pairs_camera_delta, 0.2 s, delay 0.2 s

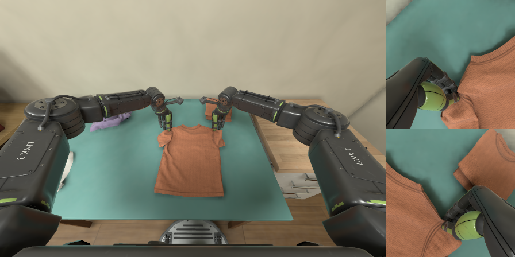R 117 -2 708, -6 90 43, -2 -43 90, 0, tips 16 38 125, 20 52 126, 4 48 126, -12 47 121, -28 49 109. L -131 -2 709, 6 90 44, -1 44 -90, 0, tips 16 -39 125, 21 -53 126, 5 -50 127, -12 -46 122, -28 -49 109. Base. Head 0 48. Camera 1366, 0 -67 -74

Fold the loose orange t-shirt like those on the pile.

R: position x=+0 y=+3 z=+18 rotation rx=-0.1 ry=+0.7 rz=+0.7 thumb thumb_x=+2 thumb_y=+21 thumb_z=-8 index index_x=+0 index_y=-13 index_z=-4 middle middle_x=+0 middle_y=-5 middle_z=-3 little little_x=+0 little_y=+1 little_z=+0 | L: position x=+0 y=+3 z=+19 rotation rx=-0.6 ry=-0.7 rz=-0.8 thumb thumb_x=+2 thumb_y=-21 thumb_z=-8 index index_x=-1 index_y=+12 index_z=-5 middle middle_x=+0 middle_y=+8 middle_z=-4 little little_x=+0 little_y=+0 little_z=+0 | base forward=+0 left=+0 turn_left=+0.0 | head pan=+0.2 tilt=+0.0
